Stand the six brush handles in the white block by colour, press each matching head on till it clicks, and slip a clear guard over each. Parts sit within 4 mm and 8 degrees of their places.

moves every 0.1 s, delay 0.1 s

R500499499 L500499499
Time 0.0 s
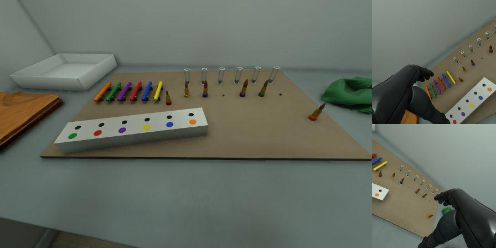C546 R553490289500600500509500600096t515488623i521606624m504606625r487607622l472604602e603495241 L472491314500600500492500400096t515512623i521394624m504394625r487393622l472396602e416494264 E505521

R500497498 L500497498
R499492496501500500500e500494499 L500491496501500500500e502498505
R499485495e500487497 L499484495e503494506
R499479494e500481496 L499479495e503488504
R500476496e499479498 L499477496e504484502
R500473498e497477499 L500473497e506480501
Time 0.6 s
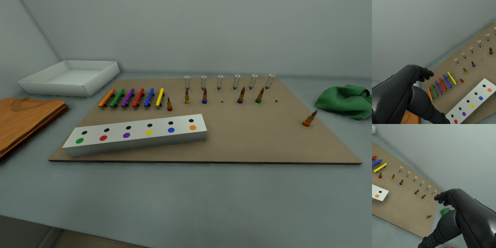C544 R554491291500600501509499600096t515488623i521606624m504606625r487607622l472604602e603497243 L472492316500600501492501400096t515512623i521394624m504394625r487393622l472396602e418498269 E505521

R499470499501500500500e495475499 L500469499501500500500e508478500
R499471499e496475497 L500470499e507478498
R499475499e497476496 L500475499e505479498
R500477499e498477496 L499478499e503480497
R500478499e499478496 L499479500e503480497
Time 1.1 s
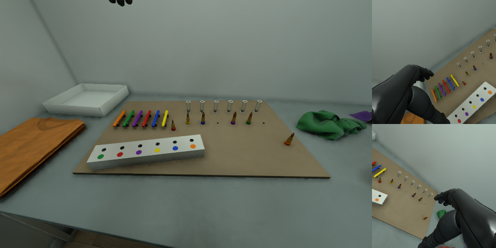C538 R555495303500600502509498600096t515488623i521606624m504606625r487607622l472604602e602502253 L473495327500600502491502400096t515512623i521394624m504394625r487393622l472396602e422504281 E505521

R500478499e498478496 L499478500e504480496
R500480500e499480496 L500480499e503482497
R500480500e498479496 L500479499e504481497
R500479500500500500500e498479496 L500479500500500500500e504481497
R500479499e498479496 L500480500e504481497
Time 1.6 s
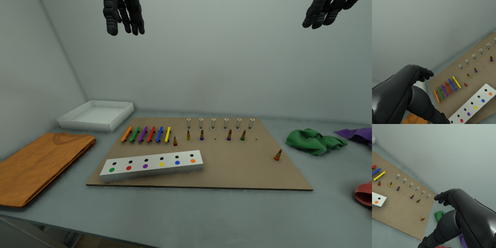C534 R556499313500600501509499600096t515488623i521606624m504606625r487607622l472604602e603506260 L474500338500600501491501400096t515512623i521394624m504394625r487393622l472396602e425510289 E505521

R499478500e497479497 L500479500e504481497
R499479500e498478497 L500479500e504480497
R499477500e497477496 L500477500500500500500e505479496
R500477500e497478496 L499477500e505480497
R500478500e497479497 L499478500e505481497
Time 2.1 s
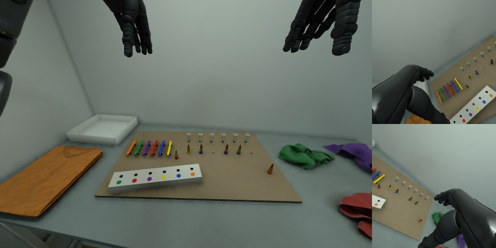C530 R557503322500600501509499600096t515488623i521606624m504606625r487607622l472604602e602509267 L475504347500600501491501400096t515512623i521394624m504394625r487393622l472396602e428514296 E505521

R500480500500500500500e498480497 L500480500e505482498
R500481500e498481498 L500481500500500500500e504483498
R500480500e497480498 L500480500e505482498
R499479500499500500500e497480498 L499480500e506483499
R499480500e497480499 L500480500500500500500e507483500
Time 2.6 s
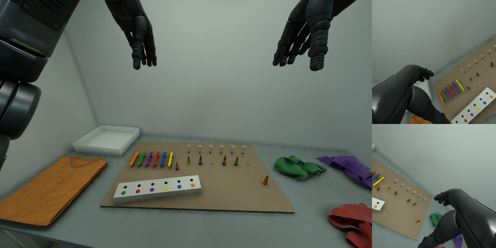C527 R558505329500600501509499600096t515488623i521606624m504606625r487607622l472604602e602512272 L476506355500600501491501400096t515512623i521394624m504394625r487393622l472396602e431517301 E505521

R500482501e499481499 L500483501e505485501
R500486501e502484499 L500487501499500500500e503488502
R500492500e502491501 L499493500e503495503
R500497500 Le503500503
hold
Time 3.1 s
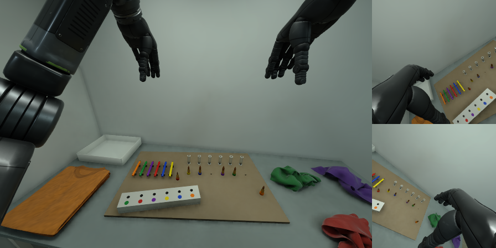C525 R558509335500600500509500600096t515488623i521606624m504606625r487607622l472604602e602515277 L477511361500600500491500400096t515512623i521394624m504394625r487393622l472396602e433522307 E505521

L500498499
hold
hold
L499497498
B501500504
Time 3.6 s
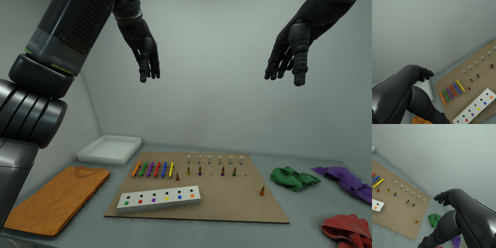C525 R558510336500600500509500600096t515488623i521606624m504606625r487607622l472604602e602515277 L477511361500600499491499400096t515512623i521394624m504394625r487393622l472396602e434522308 E505521

B504500512
B508500523
B511500533
B514501543
B518501553
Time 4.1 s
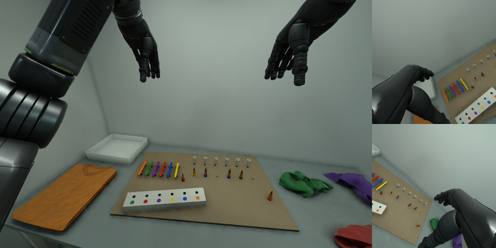C525 R558509336500600500509500600096t515488623i521606624m504606625r487607622l472604602e602515278 L477511361500600500491500400096t515512623i521394624m504394625r487393622l472396602e434522308 E505521

B520501561
B522501567
B524502573
B525502576
B526502579
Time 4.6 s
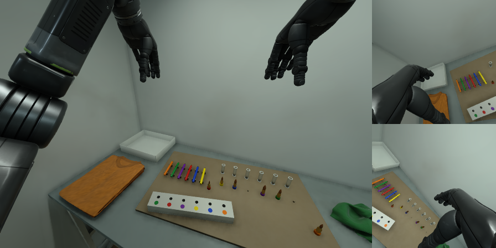C525 R558510336500600500509500600096t515488623i521606624m504606625r487607622l472604602e602515278 L477511361500600500491500400096t515512623i521394624m504394625r487393622l472396602e434522308 E505521

B526502579
B526502580
B525502577
B524502572
B522502567
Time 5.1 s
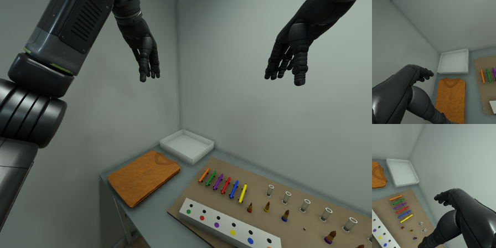C525 R558510336500600500509500600096t515488623i521606624m504606625r487607622l472604602e602515277 L477511361500600499491499400096t515512623i521394624m504394625r487393622l472396602e434522307 E505521

B520501561
B517501553
B515501545
B512501535
B508500525
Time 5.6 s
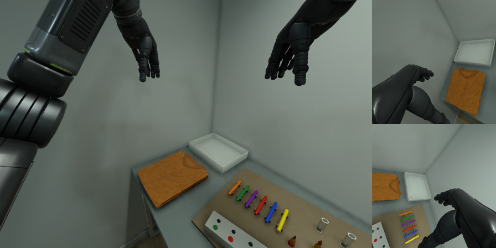C525 R558509335500600500509500600096t515488623i521606624m504606625r487607622l472604602e602515277 L477511361500600500491500400096t515512623i521394624m504394625r487393622l472396602e434522307 E505521

B504500514
hold
hold
L500499498
hold
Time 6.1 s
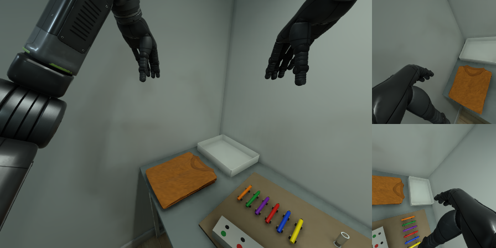C525 R558509335500600500509500600096t515488623i521606624m504606625r487607622l472604602e602515277 L477510360500600500491500400096t515512623i521394624m504394625r487393622l472396602e434522307 E505521

hold
hold
hold
hold
E499500
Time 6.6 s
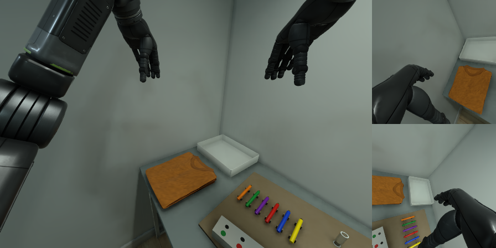C525 R558510336500600500509500600096t515488623i521606624m504606625r487607622l472604602e602515277 L477511361500600499491499400096t515512623i521394624m504394625r487393622l472396602e434522307 E505521

E486505
E461516
E428529
E396542
E371551
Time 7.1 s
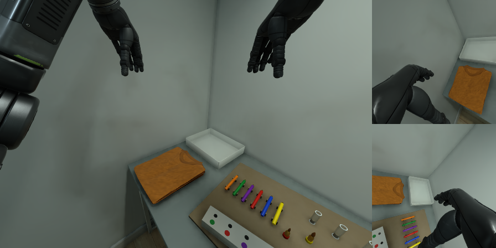C528 R544508342500600500496500600096t515488623i521606624m504606625r487607622l472604602e595514290 L460510356500600500504500400096t515512623i521394624m504394625r487393622l472396602e424521298 E498525

E357557
E354558
R500499499 E364554
E387545
E418533
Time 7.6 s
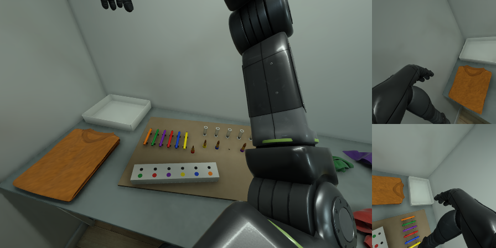C544 R460504343500600500431500572096t515488623i521606624m504606625r487607622l472604602e533509338 L388505297500600500570500428096t515512623i521394624m504394625r487393622l472396602e400516230 E456541

hold
hold
hold
hold
hold
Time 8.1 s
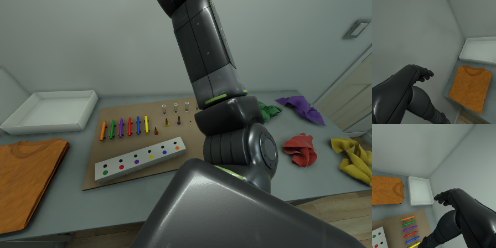C549 R431502327500600500413500550096t515488623i521606624m504606625r487607622l472604602e502507343 L374503263500600500587500451096t515512623i521394624m504394625r487393622l472396602e405514202 E440548

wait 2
B501501498
B509508490
B520519478
B531529466
B537535460
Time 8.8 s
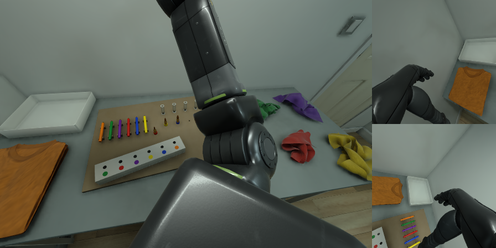C550 R430501327499600500413499549096t515488623i521606624m504606625r487607622l472604602e499507342 L374502263499600500587500451096t515512623i521394624m504394625r487393622l472396602e402514201 E439548

B537535461
B531529467
L507497503 B520518478
B508507490
hold
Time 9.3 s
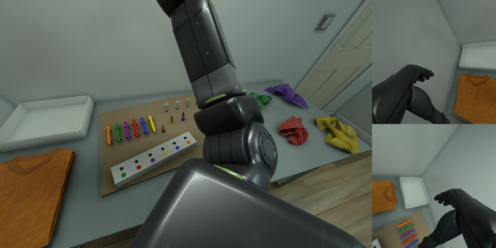C549 R431502327501600500413501549096t515488623i521606624m504606625r487607622l472604602e505507344 L374504263502600500587499451096t515512623i521394624m504394625r487393622l472396602e408514203 E440548

hold
hold
hold
hold
hold
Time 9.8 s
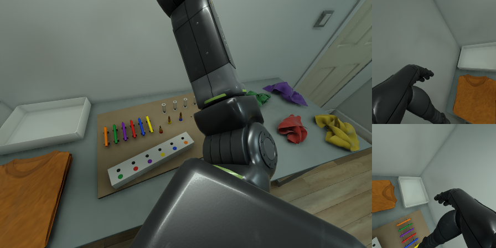C549 R430502327500600500413500549096t515488623i521606624m504606625r487607622l472604602e500507343 L374503263500600500587500451096t515512623i521394624m504394625r487393622l472396602e404515202 E439548

hold
hold
hold
hold
hold
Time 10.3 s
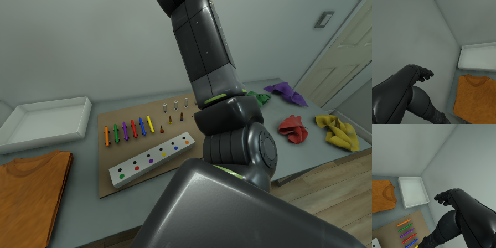C549 R431502327500600500413500549096t515488623i521606624m504606625r487607622l472604602e501507343 L374503263500600500587500451096t515512623i521394624m504394625r487393622l472396602e405515202 E439548

Ri499500500m500491500r500498500
Ri497500500m500470494r500475500l501490505
Ri495500500m501447474r501445484l504460505
Ri495500500m502449453r502441459l507438483
Rm502470457r502462446l506448457
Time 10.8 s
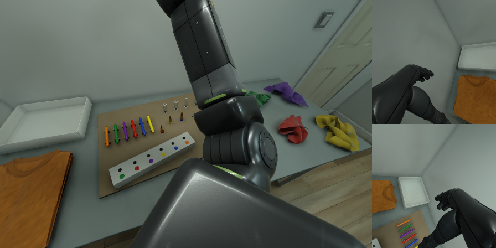C549 R430502327500600500413500549086t515488623i518605624m504573618r488578620l473590608e502507343 L374503263500600500587499451096t515512623i521394624m504394625r487393622l472396602e405515202 E439548

Rr501487462l503476456
Rr501499484l500498473
Rm500500498r501500496l500500493
Rl501500498
Rr500500499l501500498
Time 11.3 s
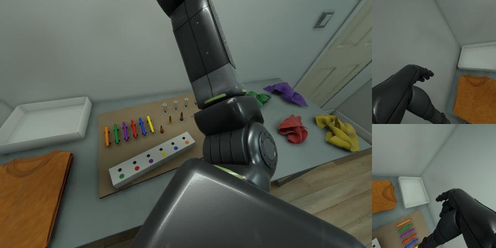C549 R430502327500600500413500549072t515488623i515605624m506544574r490540567l479538562e502507343 L374503263500600500587500451096t515512623i521394624m504394625r487393622l472396602e405515202 E439548

Rl501500498
Rt500503501i500492502l500501498
R501501499t500508502i500486502
R501502499t500511501i500484501e504499501
R501502499t500512501i500488500
Rt500510500i500490500
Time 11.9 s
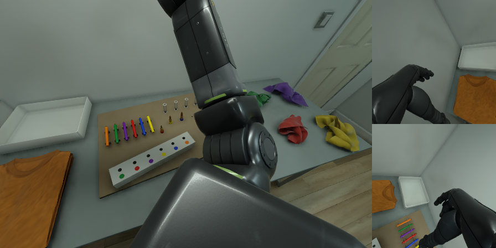C549 R430503327500600500413500549054t515497625i515590626m506544574r490540566l479539559e502507343 L374503263500600500587500451096t515512623i521394624m504394625r487393622l472396602e405515202 E439548

Rt500510500i500488500
Rt500510500i500488500
Rt500510500i500488500
Rt500509500i500489500
Rt500509500i500494500
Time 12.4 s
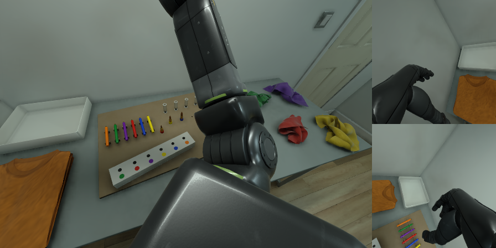C549 R430503327500600500413500549031t515512625i515572626m506544574r490540566l479539559e503507343 L374503263500600500587500451096t515512623i521394624m504394625r487393622l472396602e405515202 E439548

R502498498t500509500i500496500
Rt500511500i500498500
Rt500506499i500491498
Rt502523493i504475491m500500497r500500498l500500498
Rt500504499i500497499m500500499r500501500l500499500
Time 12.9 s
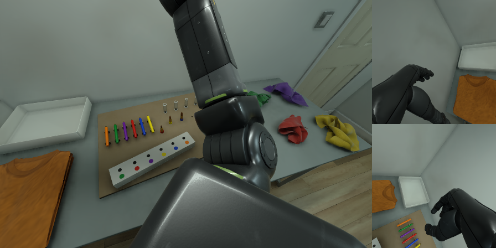C549 R431503327500600500413500549012t515526624i516562625m506544574r490540566l479539559e503507343 L374503263500600500587500451096t515512623i521394624m504394625r487393622l472396602e405515202 E439548

Rt499498501i498509502m500500501r500500501l500500501
R500499498r500500501
R499501497499499500500i499507502m500500501
R497504495496498500500
R495509492493497501500
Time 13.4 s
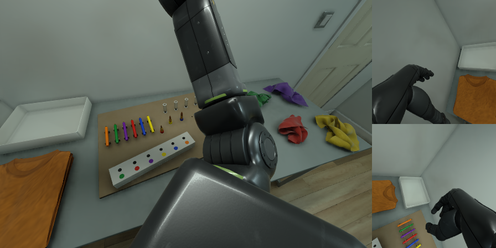C549 R430503326500600499413501549012t515528624i515566625m506544575r490540566l479539560e502507343 L374503263500600500587500451096t515512623i521394624m504394625r487393622l472396602e405515202 E439548

R492513488490496501500e497509506
R490517484487495501500e498512508
R490519480483494501500e497515510
R490521477479493501500e497520512
R491520473475493500500e496522512
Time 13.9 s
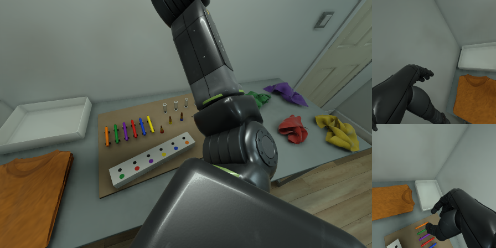C549 R425511318500597477409509540012t515527624i515566626m506544574r490540566l479539560e501512347 L374503263500600500587500451096t515512623i521394624m504394625r487393622l472396602e405515202 E439548

R493520470471494499500e496526513
R496518467467494498500e496528514
R499514466464495497500e499532515
R502508466460497494500e501535515
R504503469457498491500e502537514
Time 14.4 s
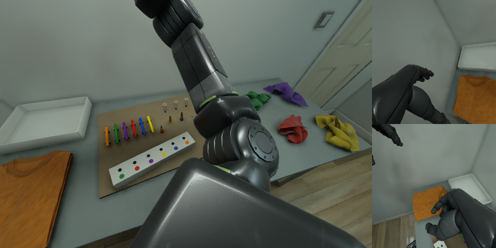C549 R423519301507571430406529520013t515527624i515566626m506544574r490540566l479539560e500525353 L374503263500600500587500451096t515512623i521394624m504394625r487393622l472396602e405514202 E439548

R506496474454499488500e506540514
R507490481451501485500e508540513
R507484491448502481500e512541512
R505482502446503477500
R501480514444503473500
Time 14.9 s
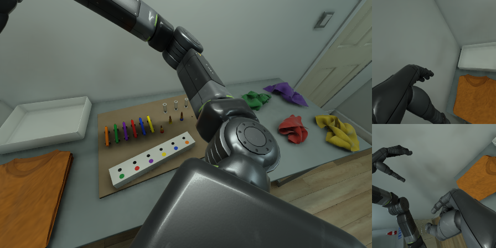C549 R426513290514493401418555485013t515527624i515566626m506544574r490540566l479539560e503544360 L374503263500600500587500451096t515512623i521394624m504394625r487393622l472396602e405515202 E439548

R496485526444503470500
R491491538443503466500e522540505
R487501548443502463500e526538503
R483514554443502460500e527534501
R480530557443501458500e531531500
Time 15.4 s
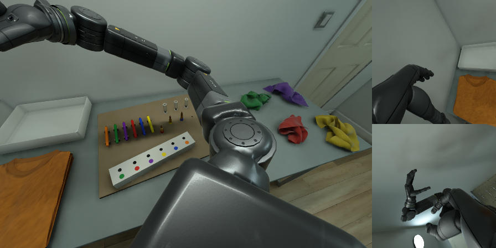C549 R420506310479415451449552432013t515527624i515566626m506544574r490540566l479539560e513565363 L374503263500600500587500451096t515512623i521394624m504394625r487393622l472396602e405515202 E439548

R479546556444500457500e530529498
R480561553443500455500e531525497
R484575546442500452500
R490583536442500451500
R498583525444501453500
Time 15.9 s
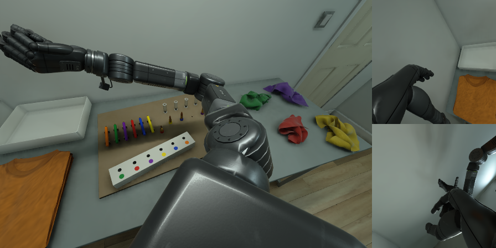C550 R408536340417452529469495405013t515527624i515566626m506544574r490540566l479539560e529577362 L374503263500600500587499451096t515512623i521394624m504394625r487393622l472396602e405514202 E439548

R506578515447503456500
R513568508451505460500e517501498
R518559502455508462500e513497499
R522551499458510465500e511494500
R526544495461512467500
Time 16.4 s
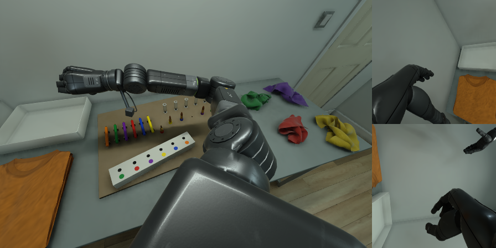C549 R413576346420548536441452435013t515527624i515566626m506544574r490540566l479539560e539579361 L374503263500600500587500451096t515512623i521394624m504394625r487393622l472396602e405515202 E439548

R529538495465514470500
R530530493469515472500
R530526492472515474500
R530521492475516476500
R529517492479515478500
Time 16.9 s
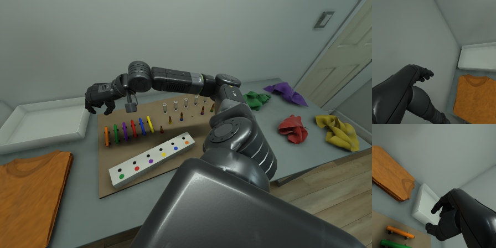C549 R429595343462592509409464480013t515527624i515566626m506544574r490540566l479539560e543577361 L374503263500600500587500451096t515512623i521394624m504394625r487393622l472396602e405515202 E439548

R527514492482515480500
R525511493485514482500
R523509493487512484500
R520506493490510487500e502500500
R517505494492509489500e502501500
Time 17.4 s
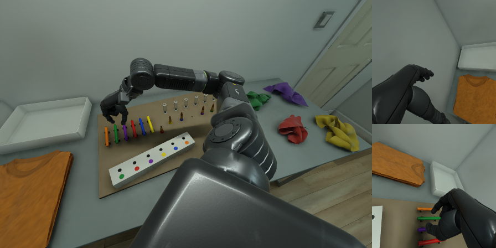C549 R443602339492599486401493510013t515527624i515566626m506544574r490540566l479539560e545574361 L374503263500600500587500451096t515512623i521394624m504394625r487393622l472396602e405515202 E439548

R513503496494507491500e500501500
R510501497496505493500
R506500497498503496500
hold
hold
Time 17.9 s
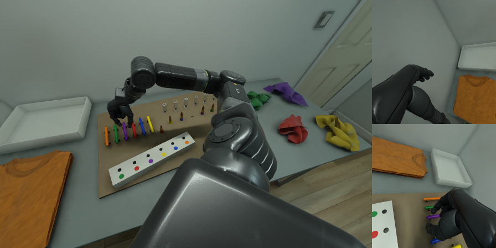C549 R449604337502598478402506520012t515527624i515566626m506544574r490540566l479539560e546574361 L374503263500600500587500451096t515512623i521394624m504394625r487393622l472396602e405514202 E439548

R500499499
R500499499500500500500
hold
R499500500
R495503502499499500500
R489508505497496500500
R484513509494491500500
R480516513491487501500
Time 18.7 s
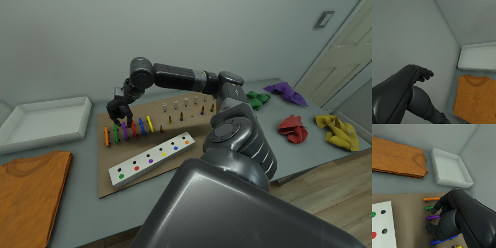C549 R447605338503597476402507517012t515527624i515566626m506544574r490540566l479539560e544575361 L374503263500600500587500451096t515512623i521394624m504394625r487393622l472396602e405514202 E439548

R477518515490485501500
R475520516489484501500
R474520516489484501500
R474521516489484501500
R475521516489483501500
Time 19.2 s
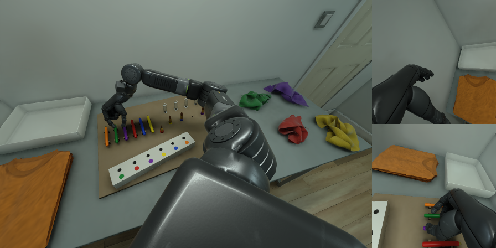C550 R436615346510591461401507491013t515527624i515566626m506544574r490540566l479539560e530585359 L374503263500600500587500451096t515512623i521394624m504394625r487393622l472396602e405514202 E439548

R477522515489484501500
R479522514490485501500
R482520511492487501500
R488517507495492501500
R494512503498496500500
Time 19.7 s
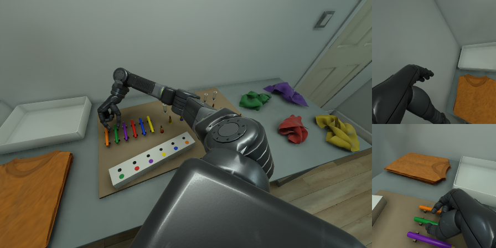C550 R425626352521583448407501464012t515527624i515566626m506544574r490540566l479539560e505589353 L374503263500600500587500451096t515512623i521394624m504394625r487393622l472396602e405514202 E439548

R499506501
hold
hold
hold
R500503500
